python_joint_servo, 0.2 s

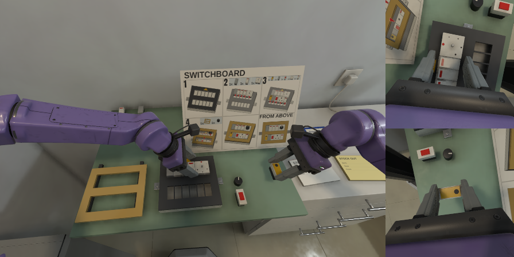R joints 140 102 47 132 81 100 -86, 352 -271 96, 1 50 -87, 100 0 0, 44. L joints 123 32 56 121 107 40 -28, 398 -17 63, 2 -50 -87, -100 -3 0, 56. Torso joints 741. Base. Camera 129 -5 554, 65 -4 -76, -6 -100 0
right.servo_j([2.447, 1.778, 0.822, 2.311, 1.415, 1.754, -1.499])
right.gripper.move(0.044)
left.servo_j([2.144, 0.552, 0.976, 2.112, 1.869, 0.703, -0.494])
left.gripper.move(0.056)
torso.move(0.741)
base.move(0.000, 0.000, 0.000)

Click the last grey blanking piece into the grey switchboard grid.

right.servo_j([2.447, 1.775, 0.821, 2.310, 1.417, 1.751, -1.497])
right.gripper.move(0.034)
left.servo_j([2.194, 0.596, 0.977, 2.093, 1.881, 0.752, -0.457])
